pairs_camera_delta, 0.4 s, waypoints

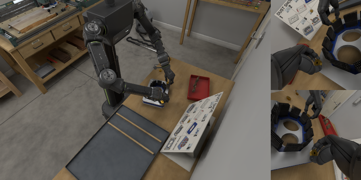R 192 83 1168, 4 64 77, 85 -43 32, 17, tips 13 24 104, 21 53 105, 5 54 105, -8 33 53, -17 33 47. L 256 -60 1279, 6 62 78, -57 -62 54, 17, tips 13 -25 104, 20 -54 105, 5 -55 105, -8 -34 52, -17 -33 47. Base. Camera 1873, -5 -63 -78

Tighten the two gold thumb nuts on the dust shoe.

R: position x=+1 y=-1 z=+1 rotation rx=+2.7 ry=+26.8 rz=+31.8 grip=-15 thumb thumb_x=+1 thumb_y=+16 thumb_z=-5 index index_x=-2 index_y=-9 index_z=-3 middle middle_x=+0 middle_y=-8 middle_z=-3 ring ring_x=+0 ring_y=+0 ring_z=-3 little little_x=+0 little_y=+0 little_z=-2 | L: position x=+1 y=-1 z=+0 rotation rx=+2.4 ry=+25.9 rz=+33.0 grip=-15 thumb thumb_x=+2 thumb_y=-15 thumb_z=-5 index index_x=-1 index_y=+9 index_z=-3 middle middle_x=+0 middle_y=+9 middle_z=-3 ring ring_x=+0 ring_y=+0 ring_z=-3 little little_x=+0 little_y=+0 little_z=-3 | base forward=+0 left=+0 turn_left=+0.0
